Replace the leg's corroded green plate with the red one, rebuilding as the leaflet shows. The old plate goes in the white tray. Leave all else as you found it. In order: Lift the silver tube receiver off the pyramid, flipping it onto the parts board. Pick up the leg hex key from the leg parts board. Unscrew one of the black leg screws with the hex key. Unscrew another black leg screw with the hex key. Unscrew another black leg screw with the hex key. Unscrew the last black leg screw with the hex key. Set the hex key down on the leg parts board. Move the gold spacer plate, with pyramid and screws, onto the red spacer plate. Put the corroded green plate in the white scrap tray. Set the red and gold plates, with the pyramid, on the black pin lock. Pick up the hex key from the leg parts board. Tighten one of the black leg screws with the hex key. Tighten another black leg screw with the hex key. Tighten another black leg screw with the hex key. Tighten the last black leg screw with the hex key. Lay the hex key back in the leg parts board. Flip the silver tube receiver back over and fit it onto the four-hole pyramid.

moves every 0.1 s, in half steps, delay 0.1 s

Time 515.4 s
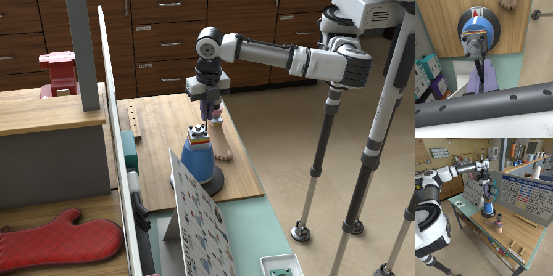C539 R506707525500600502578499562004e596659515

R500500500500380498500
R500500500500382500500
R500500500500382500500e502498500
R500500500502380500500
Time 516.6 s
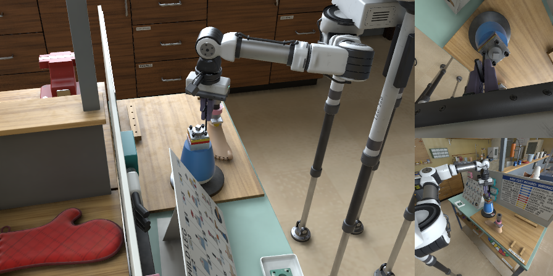C539 R506707525499600501400499499004e597655516

R500502500502380498500
R500504500502386500500
R500504500500418500500
R500506500500456500500
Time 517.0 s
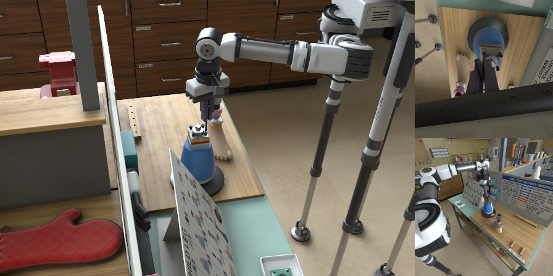C539 R506708525499600502427501432004e597654516

R500510500500484500500
R500512500500494500500e500496502
R500510500
hold
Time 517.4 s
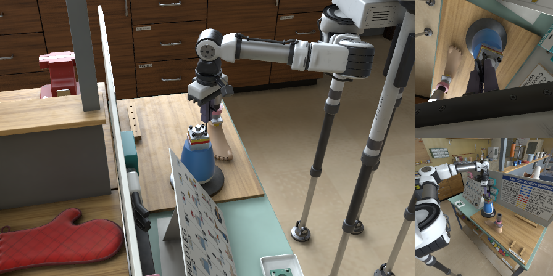C539 R506709525499600501432500426004e597653517

hold
R498508500
R496506499
R497506497
R499506496
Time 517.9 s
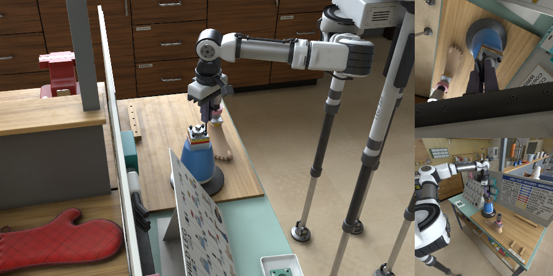C539 R506709525500600502432501426004e596653517

R502504498
R504504499
R506504501
R505504503
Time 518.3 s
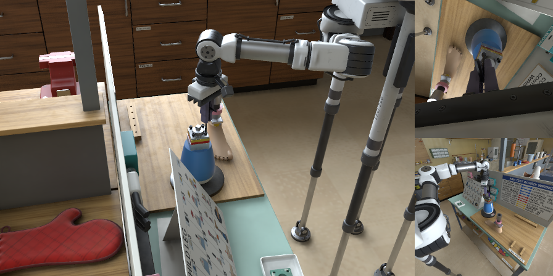C539 R506709525498600502432500426004e598653517

R503504505
R501504504
R499504504
R497504503
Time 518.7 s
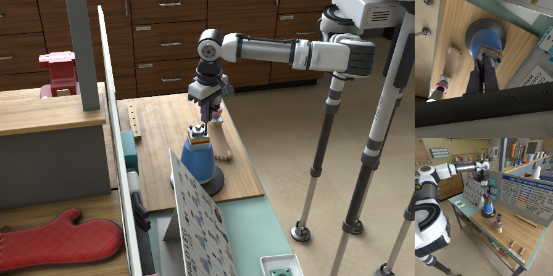C539 R506709525499600501433500426004e597653517

R498504502
R498504500
R500506500
R502508500
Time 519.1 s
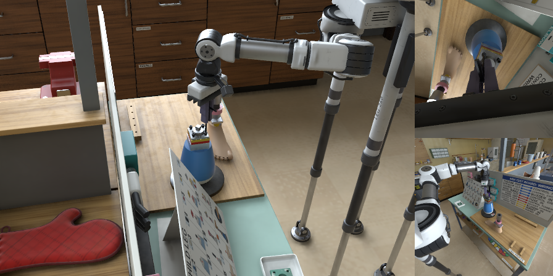C539 R506709525499600501432501426004e597654517

hold
hold
hold
R500508500500548498500
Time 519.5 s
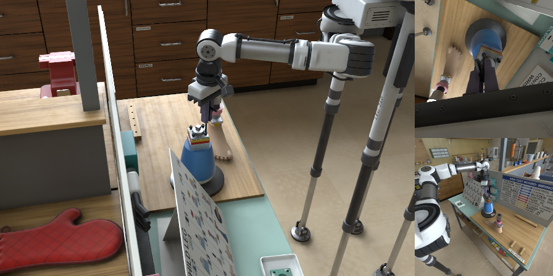C539 R506709525499600501432500426004e597654517

R500508500500594498500e496528491
R500508500500620500500e496530491
R500508500500622500500e496530491
R500508502500622500500e496532491
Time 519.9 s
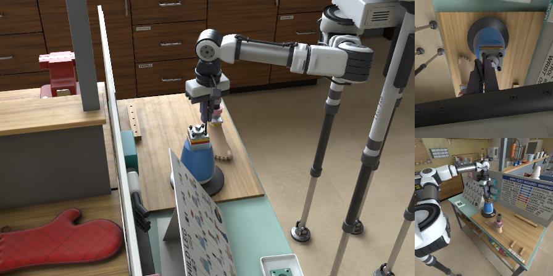C539 R506709525499600501403499477004e596658515

R500508502500624500500e496532491
R500508502500624500500e493530492
R500508502500624500500e495528493
R500506502500622500500e495524495
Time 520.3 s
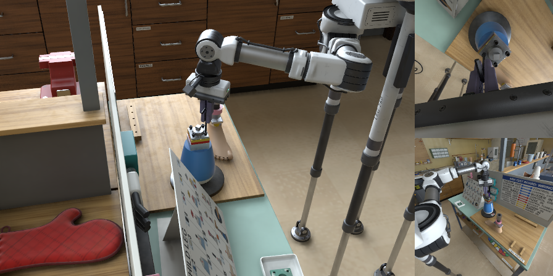C539 R506709525499600501418499557005e596664514

R502504502500622500500
R502504502500622500500
R502504502500622500500e493522496
R502504502500622500500
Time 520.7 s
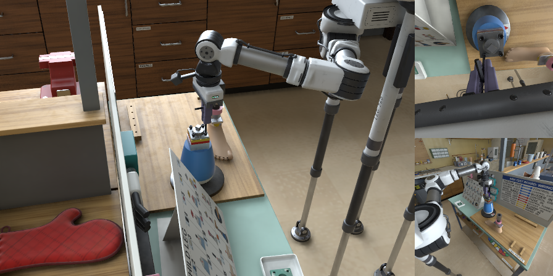C539 R506709525499600501498499600004e595669513

R502504502500622500500e497518497
R502504500500622500500e502496500
R502504500500622498500e502488502
R502504500500622500500
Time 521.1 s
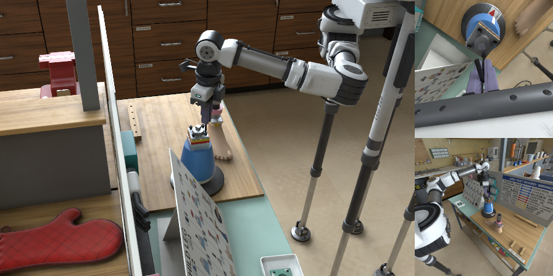C539 R506709525499600501572500569004e595669513

R502504500500622500500e492514498
R502504500500622500500e500498500
R502504500500622500500e500486502
R500504500498622500500e502496500
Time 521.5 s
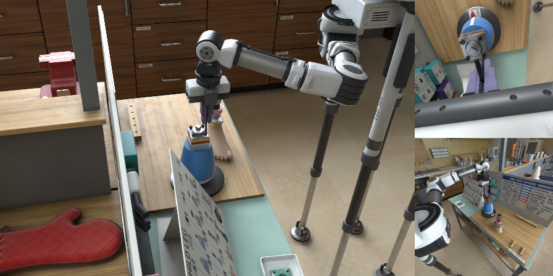C539 R506709525499600501600501503004e595669513

R500504500498622500500
R500504500500622500500e496510499
R500504500500622500500e506490501
R500504500500622500500e504492501
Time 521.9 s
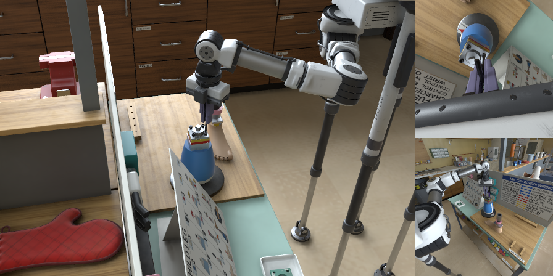C539 R506710525499600502562502421004e595669513

R500502500500616500500
R500494500500576500500e498506500
R500486500500526500500
R502484500500460500500
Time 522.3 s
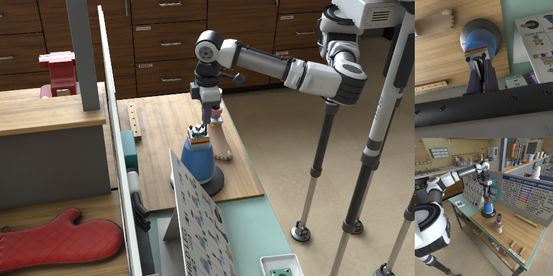C539 R506709525500600501513501401004e594669513

R500492500500412500500e503480503
R500498500500386500500e505476503
R500500500500382498500e505474505
R502500500502380498500
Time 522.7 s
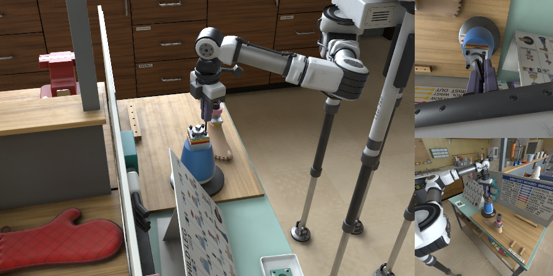C539 R506707525500600501573501432004e595665513

R500500500502380500500e505476505
R500500500500380500500
R500498500500382498500
R500500500500380498500
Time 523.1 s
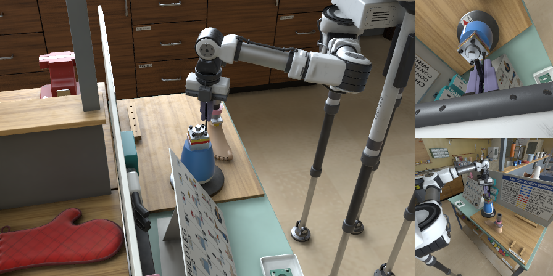C539 R506707525499600501600501497004e596661514

R498500500500380498500e505482505
R500500502500380500500
R500500500500380500500e504470509
R500500500500380498500
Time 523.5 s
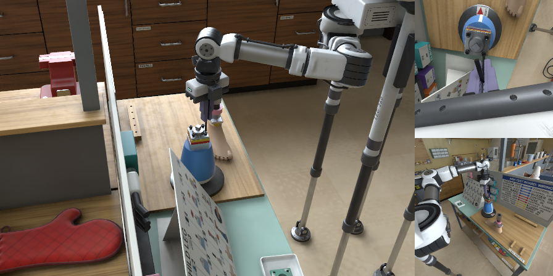C539 R506708525499600501562500579004e596657515

R500498500502380498500e502492502
R500500500502380500500
R500500500500380500500
R500500500500380498500e500502500
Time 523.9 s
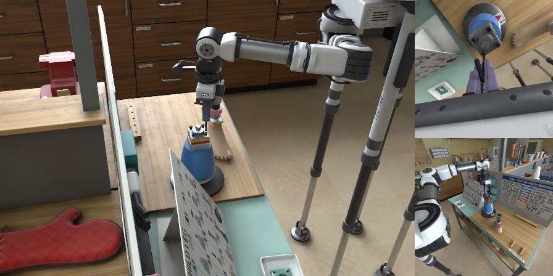C539 R506708525499600501484499599004e597655516

R500500500502382498500
R500502500502382498500
R500498498500380500500e502492502
R500498502500380500500e498506498
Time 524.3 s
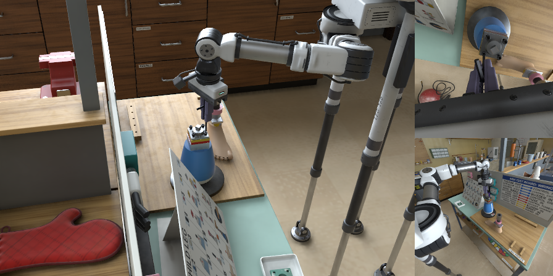C539 R506708525500600502423499564004e597655516

R500500500500380498500
R500502500502380498500e498502500
R500500500500380500500e500504498
R500502500500380500500
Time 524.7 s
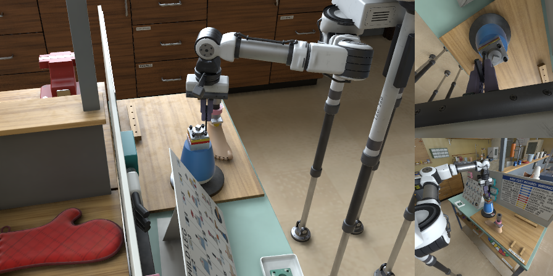C539 R506708525500600502401500486004e596656516

R500502500500386500500e501482506
R500504498500418500500
R500506500500456500500
R500510500502482500500
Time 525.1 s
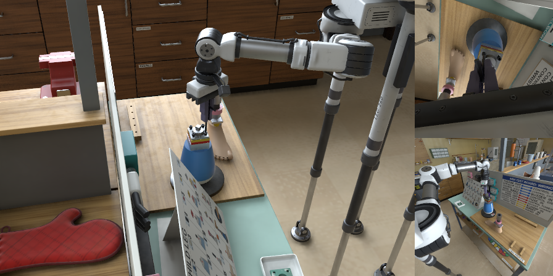C539 R506708525499600501431500428004e597653517

R500512500
hold
R500508500
hold
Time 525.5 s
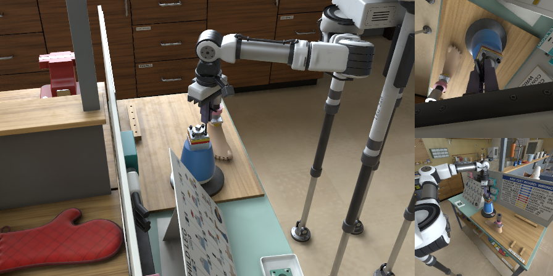C539 R506709525499600502434500425004e597654517

hold
R500508500500548500500e499512496
R500508500498594500500e497520493
R500508500498620500500e496528491
R500504500500622500500e494530490
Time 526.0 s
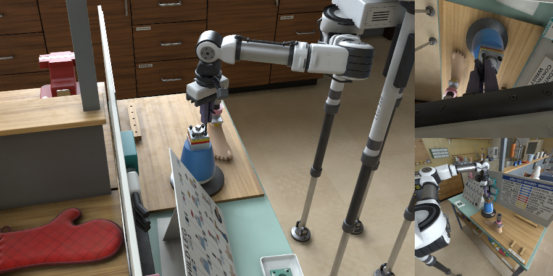C539 R506710525499600501406500466004e597657516

R500504500500622500500
R500504502500622500500
R500504502500622500500e495528493
R500504502500624500500
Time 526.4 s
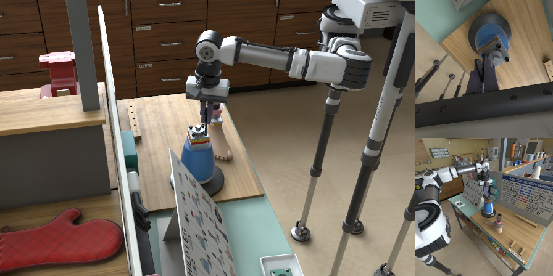C539 R506710525499600501407499537004e596663514

R500504502500624500500e497524495
R500504502500622500500
R502504502500622500500e497524495
R502504502500622500500
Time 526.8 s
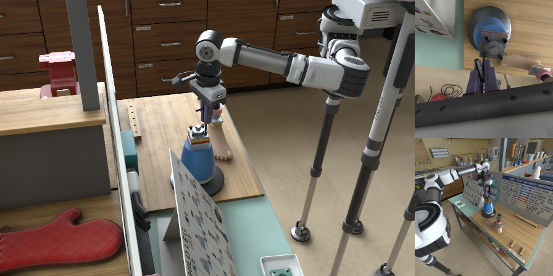C539 R506710525499600501465499594004e595667513

R502504500500624500500e495520497
R502504500502624500500
R502504500500624500500e500500500
R502504500500622500500e502484502
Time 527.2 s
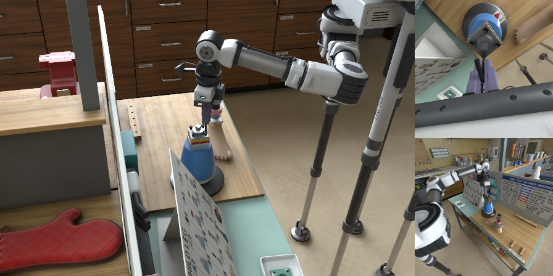C539 R506710525499600501556500583004e595671512

R502504502498622500500
R502504500500622500500e494510499
R502504500500622498500e496510499
R502504500500622500500e500490502
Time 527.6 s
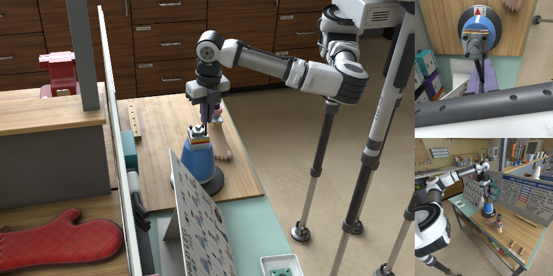C539 R506710525499600502599501514004e595670512

R502504500498622500500e504492501
R502504500500622500500
R500504500500622500500e497518497
R500504500500622500500
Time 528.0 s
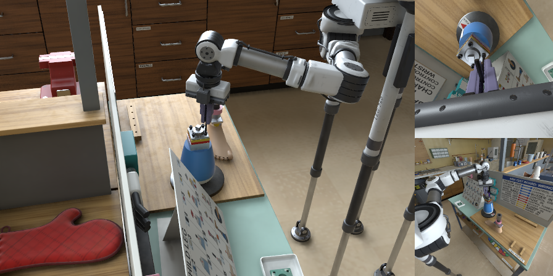C539 R506710525499600501583502444004e594671512

R500504500500622500500e494516499
R500502500500614500500
R500494500500576500500e502496500
R502486500500526500500e505474503
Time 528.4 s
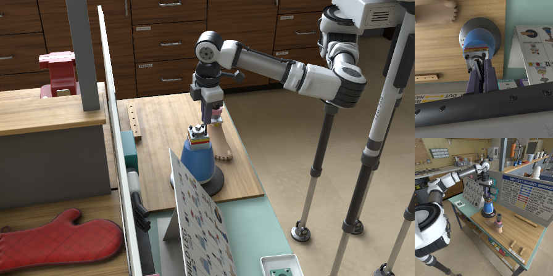C539 R506710525499600502518502402004e594673512

R502484500500460500500e509456506
R500492500500412500500e509462506
R498498500500386498500e507470506
R500500500500380498500
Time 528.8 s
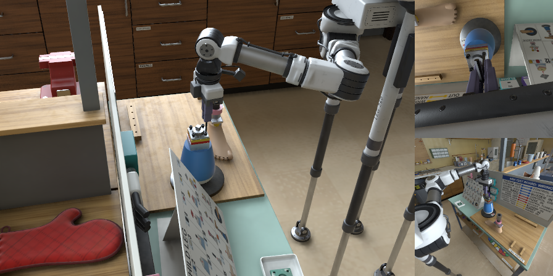C539 R506708525499600502558502418004e595665513

R500500500500380498500e505478505
R500500500500380500500
R500498500500380500500e509472506
R502500500500380500500
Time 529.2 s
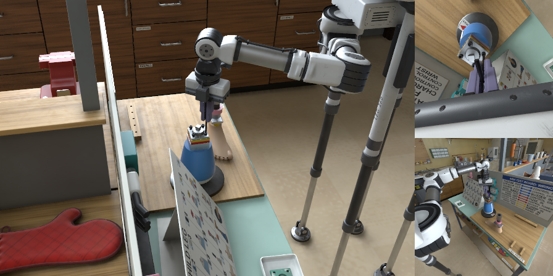C539 R506708525499600501599501488004e596661514

R500500500500382498500
R500500500502382498500
R498500500502380500500e503480507
R500500500500380500500
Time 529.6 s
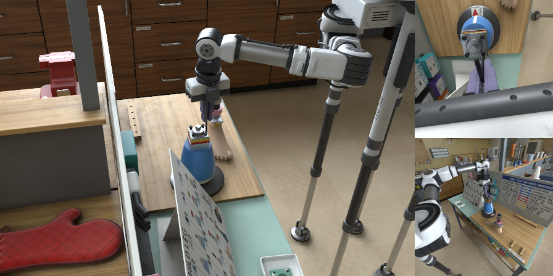C539 R506708525500600502583499556004e596657515

R500500502500380498500e499490504
R500498500502380498500
R498500500502380498500
R500500500500380500500e500500500
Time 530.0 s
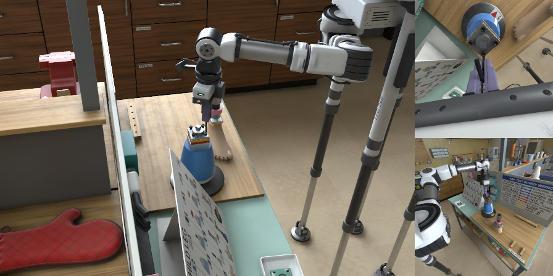C539 R506708525500600502515498599004e597655516

R500500502500380498500
R500500500500380498500
R500498498500380498500e502492502
R500500500500380500500e501510496
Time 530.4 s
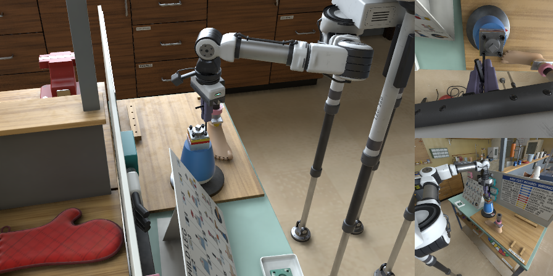C539 R506708525500600501429499571004e596654517

R500500500500380500500
R500502500502380500500
R500500500502380500500e500504498
R502500500502380498500
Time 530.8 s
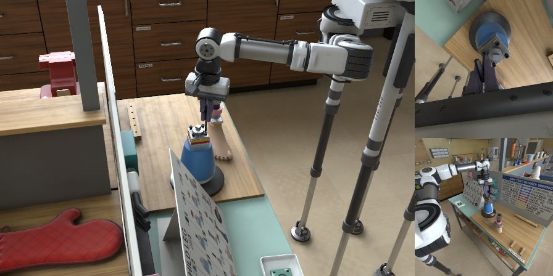C539 R506708525499600501400499506004e597655516

R500502500500382498500e498506498
R498502500500388498500e498502500
R500506500500418500500
R500506498500454500500
